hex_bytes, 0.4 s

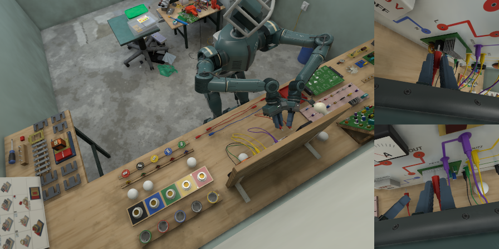R 387 871 456, 31 75 -58, -88 -1 -47, 13. L 487 974 510, -18 55 -82, -62 -71 -34, 13. Base. Camera 1145, -7 88 48, 100 8 0

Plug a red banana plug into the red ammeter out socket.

8377298FB8007D87FDFFF83380C90E800800800FFF800800800
